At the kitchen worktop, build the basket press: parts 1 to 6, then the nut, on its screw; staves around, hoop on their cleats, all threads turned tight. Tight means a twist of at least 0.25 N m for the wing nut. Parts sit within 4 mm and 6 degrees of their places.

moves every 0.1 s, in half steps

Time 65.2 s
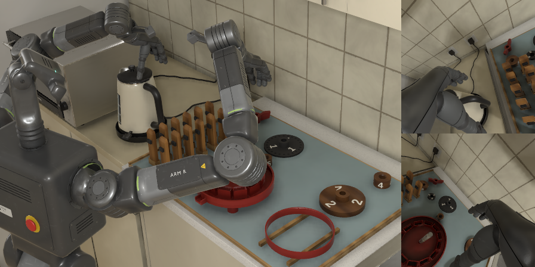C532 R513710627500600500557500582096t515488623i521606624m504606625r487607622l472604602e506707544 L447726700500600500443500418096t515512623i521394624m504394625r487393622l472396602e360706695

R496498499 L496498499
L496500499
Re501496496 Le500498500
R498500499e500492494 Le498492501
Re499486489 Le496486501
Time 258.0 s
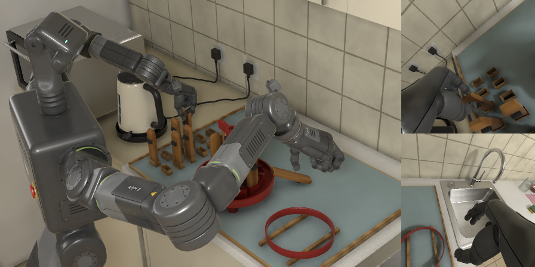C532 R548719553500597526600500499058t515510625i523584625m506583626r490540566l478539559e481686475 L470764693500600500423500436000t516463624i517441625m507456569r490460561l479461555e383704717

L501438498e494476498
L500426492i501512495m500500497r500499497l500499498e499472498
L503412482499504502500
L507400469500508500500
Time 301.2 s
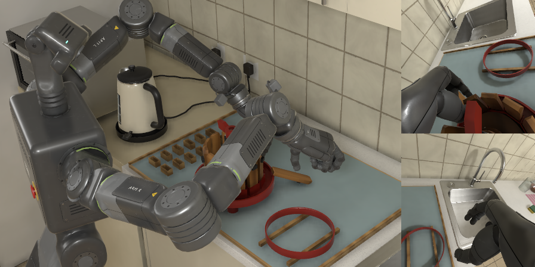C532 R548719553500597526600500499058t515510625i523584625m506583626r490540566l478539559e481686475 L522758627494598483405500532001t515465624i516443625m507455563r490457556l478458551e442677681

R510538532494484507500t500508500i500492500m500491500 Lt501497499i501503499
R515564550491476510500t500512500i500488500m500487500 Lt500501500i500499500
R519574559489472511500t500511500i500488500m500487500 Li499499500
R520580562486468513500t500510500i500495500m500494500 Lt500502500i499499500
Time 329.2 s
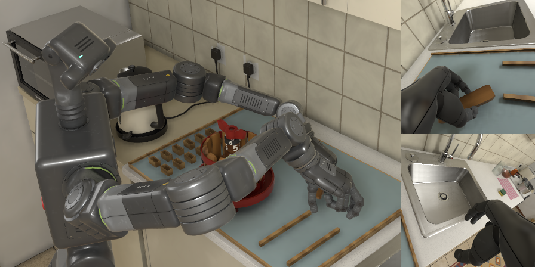C532 R555732529500600500597500477060t515509624i524584625m506584625r490540566l479539559e487673468 L563785618488593466406500534013t515473624i515435625m506456563r489457556l478458551e474724669

L498520501
L498518501
L498514501
L498506501
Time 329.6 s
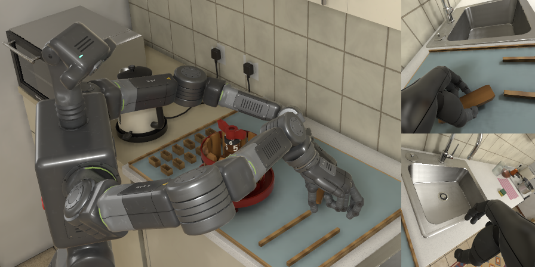C532 R555732529500600500597500477060t515509624i524584625m506584625r490540566l479539559e487673468 L563789619487593466406500534013t515473624i515435625m506456563r489457556l478458551e474726668

hold
hold
hold
L498498499t500486496i502514496
Lt499500500i500501500
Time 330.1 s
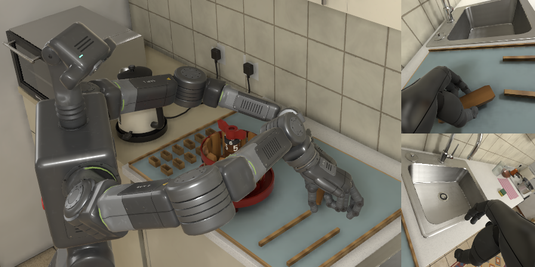C532 R555732529500600500597500477060t515509624i524584625m506584625r490540566l479539559e487673468 L563790619488593466406500534014t515474624i515434625m506456563r489457556l478458551e474727668

Lt500501500i500499500
Lt501501500i500499500
Lt501501500i500498500
Lt500502500i500498500
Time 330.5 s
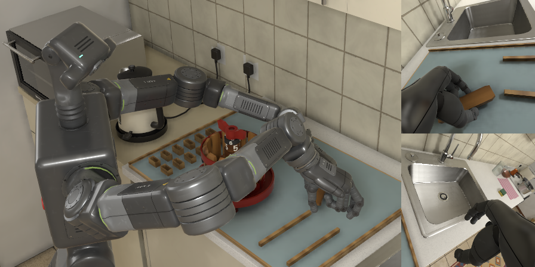C532 R555732529500600500597500477060t515509624i524584625m506584625r490540566l479539559e487673468 L563790618488593466406500534018t515476624i515432626m506456563r489457556l478458551e474727668

Lt500508500i500492500m500501504r500500503l500501503
Lt500507500m500500506r500501504
Lm500500506r500502507l501502506
Lt500501500m500500506l501501503
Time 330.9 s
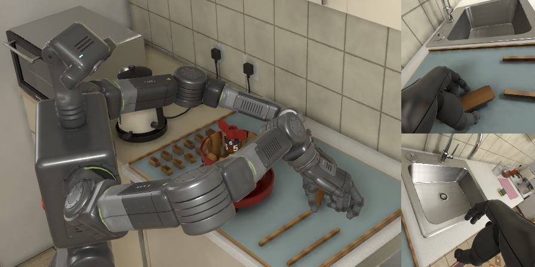C532 R555732529500600500597500477060t515509624i524584625m506584625r490540566l479539559e487673468 L563790618488593466406500534028t515483624i515424626m506456569r490459562l478460556e474727668

Lm500500505r500500503l500500503
Lm500500504r500500502l500500502
L498484501r500500502
L498464501
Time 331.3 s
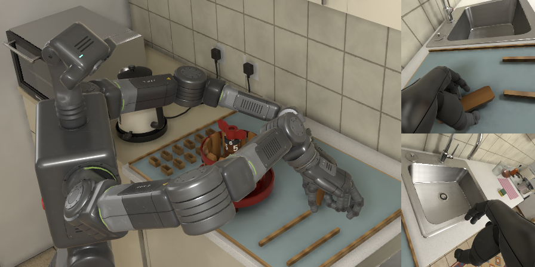C532 R555732529500600500597500477060t515509624i524584625m506584625r490540566l479539559e487673468 L563788618488593466406500534028t515483624i515424626m506456574r490459565l478460558e474726668

L498446501r500500502l501500501
L496442501
L496454501
L498474499l500501501e502482501
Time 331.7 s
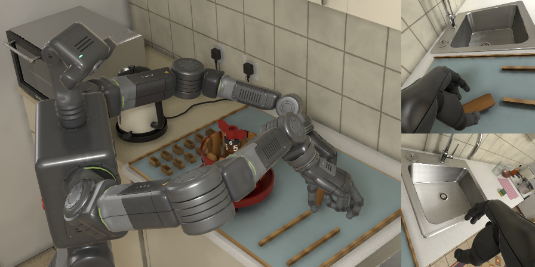C532 R555732529500600500597500477060t515509624i524584625m506584625r490540566l479539559e487673468 L562779619488593466406500534028t515483624i515424626m506456574r490459566l479460559e474721671

hold
hold
hold
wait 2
L496496501
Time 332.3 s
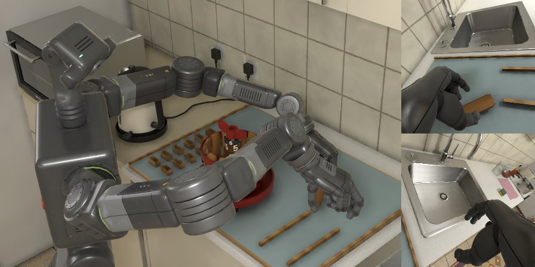C532 R555732529500600500597500477060t515509624i524584625m506584625r490540566l479539559e487673468 L562779618488593466406500534028t515483624i515424626m506456574r490459566l478461560e474720670

hold
hold
L498498499
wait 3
L494498498502502501500
L490502491508504502500
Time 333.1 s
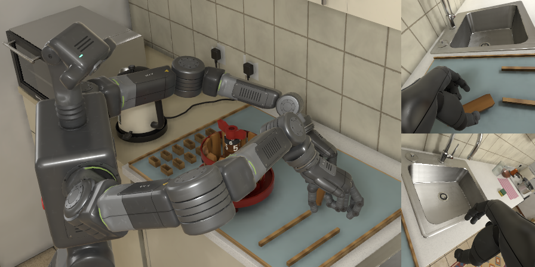C532 R555732529500600500597500477060t515509624i524584625m506584625r490540566l479539559e487673468 L562779618487593467406499535028t515483624i515424626m506456574r490459566l478461560e474720670

L483506481517508505500
L474510474528510506500e513486483
L469510471536512506500e517480478
L470510475545512504500e521478470
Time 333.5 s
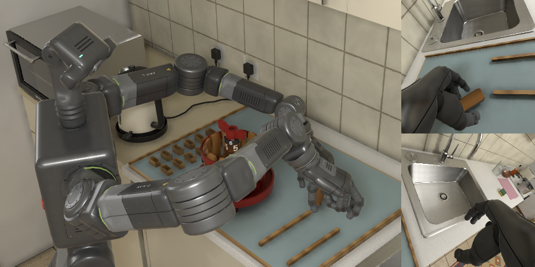C532 R555732529500600500597500477060t515509624i524584625m506584625r490540566l479539559e487673468 L557781614482597487409488540028t515483624i515424626m506456574r490459566l478461560e476717668

L474504480552510500500e522466465
L478498488558506493500e520464464
L488486492558504485500e521458460
L497476495556502476500e522462458
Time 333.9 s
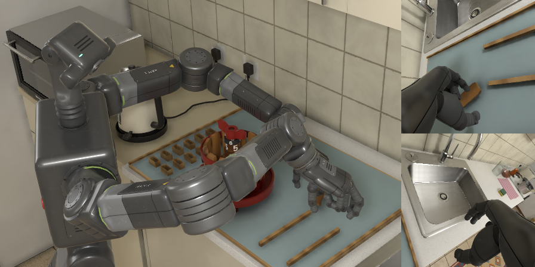C532 R555732529500600500597500477060t515509624i524584625m506584625r490540566l479539559e487672468 L554781613487596526410478537028t515483624i515424626m506456574r490459566l478461560e480709661

L505464495554502469500e518462459
L510456494548500463500
L513450491538502461500
L513454491529502464500
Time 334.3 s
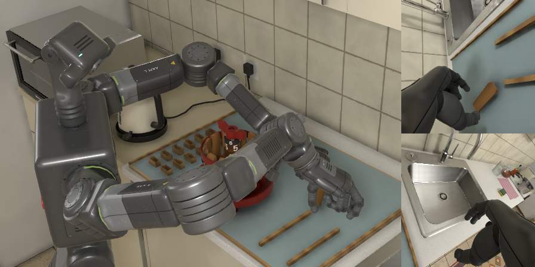C532 R555732529500600500597500477060t515509624i524584625m506584625r490540566l479539559e487672468 L558772612510584553406490533028t515483624i515424626m506456574r490459566l478461560e483702654

L511458489523502469500
L507468491514502479500
L502480494508502488500
hold
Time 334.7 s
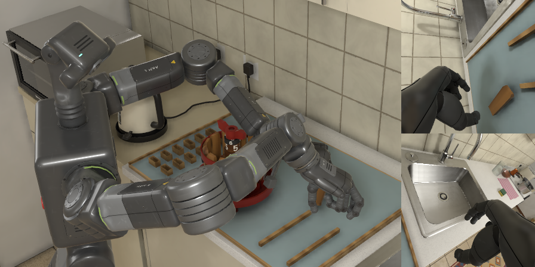C532 R555732529500600500597500477060t515509624i524584625m506584625r490540566l479539559e487672468 L560766611521577561406500533028t515483624i515424626m506456574r490459566l478461560e484699651

hold
hold
hold
L498518501e501506496
L498536501e504518493
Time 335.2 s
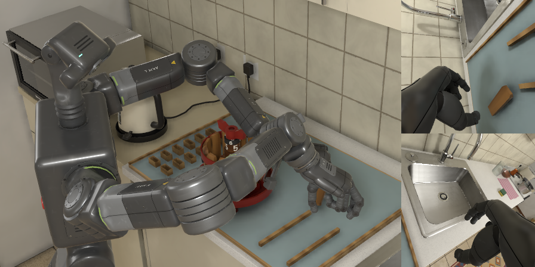C532 R555732529500600500597500477060t515509624i524584625m506584625r490540566l479539559e487672468 L560769611521577561406500533028t515483624i515424626m506456574r490459566l478461560e484699650

L498556501e508530488
L498558501
L498558501
L497544503e502540499
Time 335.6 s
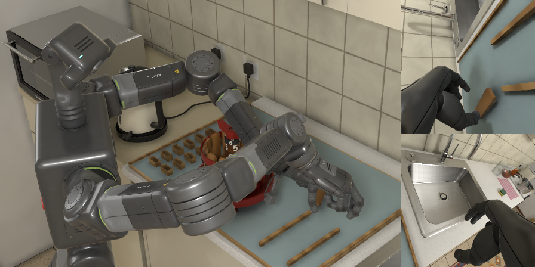C532 R555732529500600500597500477060t515509624i524584625m506584625r490540566l479539559e487673468 L560780611521577561406499533028t515483624i515424626m506456574r490459566l478461560e486706648

L498524501e499528504
hold
hold
hold
hold
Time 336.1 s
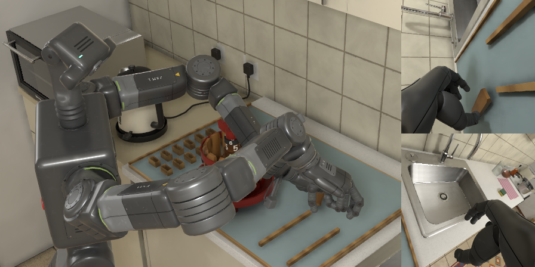C532 R555732529500600500597500477060t515509624i524584625m506584625r490540566l479539559e487673468 L560782611521577561406500533028t515483624i515424626m506456574r490459566l478461560e486709649

L498514501
L498530501501500498500
L498540501
L499534502
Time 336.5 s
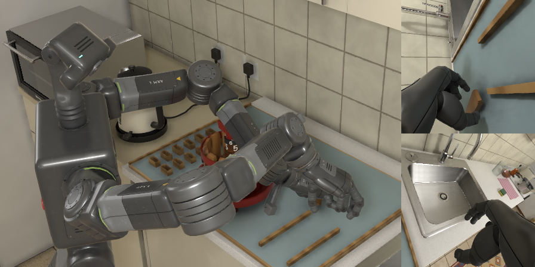C532 R555732529500600500597500477060t515509624i524584625m506584625r490540566l479539559e487673468 L560788611522576561406500533028t515483624i515424626m506456574r490459566l478461560e486713648

L498522501
hold
hold
hold
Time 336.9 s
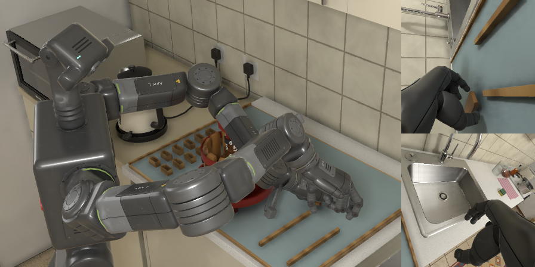C532 R554732528500600500597500477060t515509624i524584625m506584625r490540566l479539559e487673468 L560789610522576561406501533028t515483624i515424626m506456574r490459566l478461560e486715647

hold
Lt500495500i500506500
hold
Li500506500
Lt500496500i500506500
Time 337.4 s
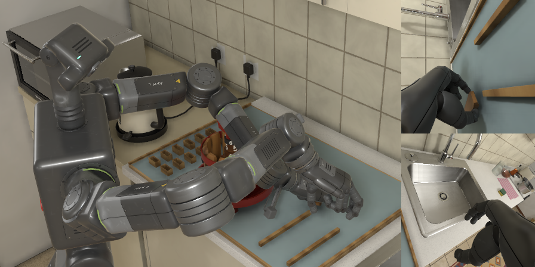C532 R554731528500600500597500477060t515509624i524584625m506584625r490540566l479539559e487673469 L560789610522576561406501534021t515479624i515429626m506456574r490459566l478461560e486715647

Li500506500
Lt500496500i500506500
Lt500499500
Lt501491498i502511497m500500499r500500499l501500499
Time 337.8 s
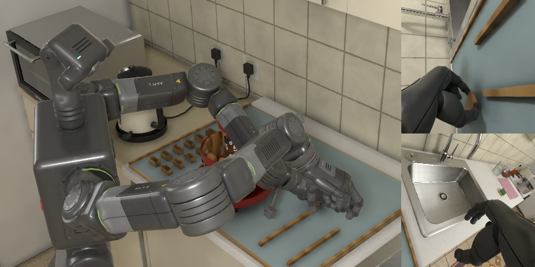C532 R554731528500600500597500477060t515509624i524584625m506584625r490540566l479539559e488673469 L560789610522576561406501534016t515477624i515434626m506456574r490459566l478461560e486715647

Lt502480494i503520492m500500497r500500497l501500497
Lt503471490i505527488
Li504525489m500500497r500500497l501500497
Li505526490m500500497r500500497l501499497
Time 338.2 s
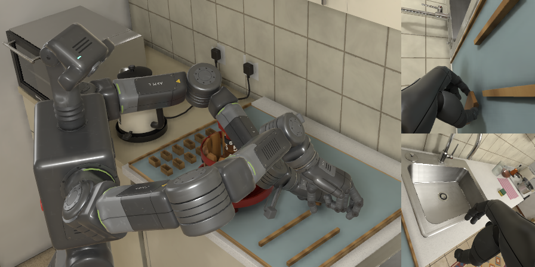C532 R554731528500600500597500477060t515509624i524584625m506584625r490540566l479539559e488673469 L560789610522576561406501534014t515475624i515436625m506456571r490460563l479461557e486715647

L498494508m500500497
L495476509498500501500m500500497r500500497l500500498
L489454516496502501500t502473491i505527489m500500497l500500498e494464523
Re499502496 L478436519491504504500m500500497r500499497l500500498e484450543
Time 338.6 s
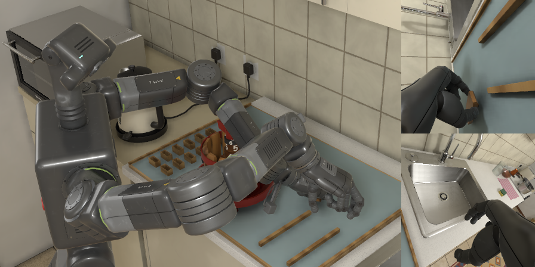C532 R555732529500600500597500477060t515509624i524584625m506584625r490540566l479539559e488673469 L560786612522577560406501534013t515474624i515436625m507456567r490460560l479461554e485712650

Re499502496 L459422528484506506500e470442571
L443412540476510510500m500500497r500499498l500499499e447438600
L434406550472512513500e429440613
L430406557469512514500m500499498r500499498l500499499e418446608
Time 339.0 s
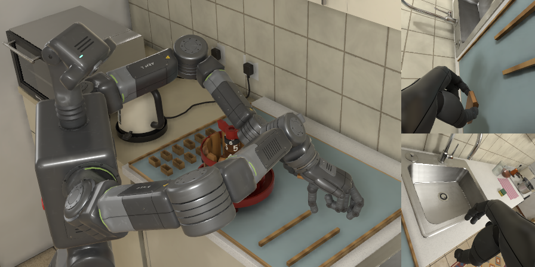C532 R555732529500600500597500477060t515509624i524584625m506584625r490540566l479539559e487673468 L550770618521586547408500540014t515474624i515436625m507456563r490459558l478460552e476700667

L432406558469512514500e407450603
L432408558469512516500
L430412559468512518500
L425418560467512520500
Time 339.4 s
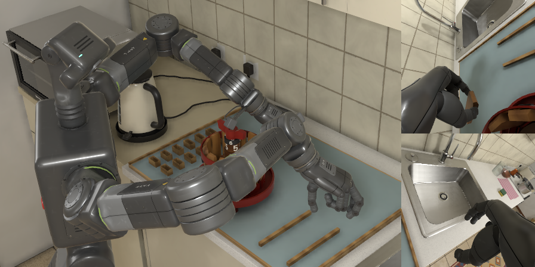C532 R555732529500600500597500477060t515509624i524584625m506584625r490540566l479539559e487673468 L536753628514596526412501547014t515474624i515436625m507455563r490458556l478459551e457692686

L422422563467514520500
L422428563467514520500
L422436563467514522500
L422442563466514524500
